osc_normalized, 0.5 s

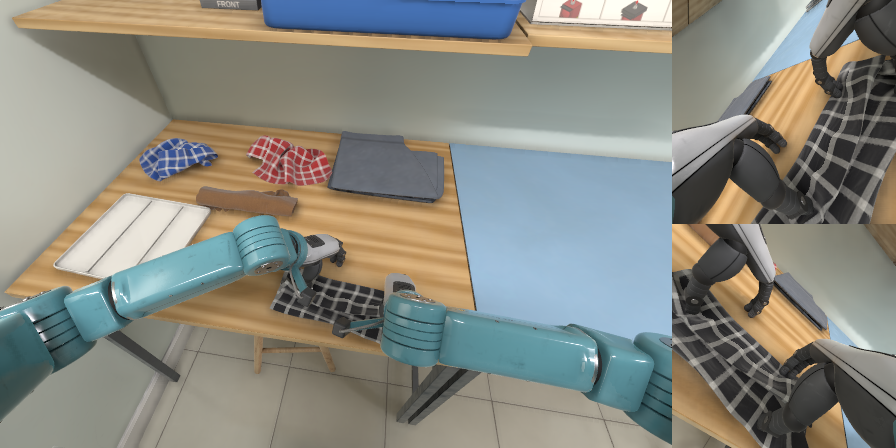R 414 -50 795, 0 0 -100, 100 -10 0, 63, tips 16 7 125, 21 83 125, 4 87 125. L 479 87 796, 1 -1 -100, -86 51 -1, 76, tips 15 0 124, 21 -92 125, 4 -92 125. Base. Head 9 49. Camera 155 12 1332, 65 10 -75, 15 -99 0

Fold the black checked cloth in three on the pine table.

[0.001, 0.003, 0.083, 0.000, 0.000, 0.000, -0.22, 0.000, -0.006, 0.000, 0.000, 0.000, 0.000, 0.000, 0.000, 0.000, -0.005, 0.007, 0.132, 0.004, -0.006, 0.002, -0.58, 0.000, -0.008, 0.001, 0.000, 0.000, 0.000, 0.000, 0.000, 0.000, 0.000, 0.000, 0.000, 0.000, 0.000]
